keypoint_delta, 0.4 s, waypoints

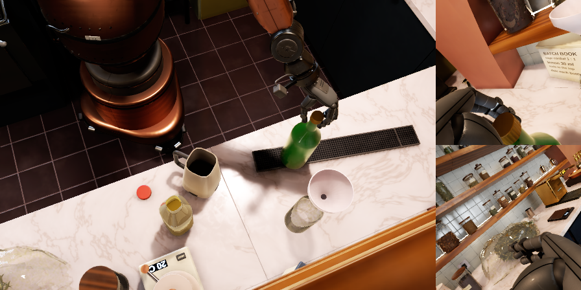R -520 762 538, 79 8 -61, -62 4 -79, 81, tips 13 -10 103, 18 89 104, 3 90 105, -11 90 102. L 258 791 397, -2 95 -31, -96 8 29, 26, tips 13 -16 105, 19 -51 105, 6 -57 107, -11 -49 103. Camera 1037, 3 92 39, 100 -4 0

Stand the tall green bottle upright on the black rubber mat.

R500500500 L500483507448505515553497484t500527499i499462499m498468499r500462499
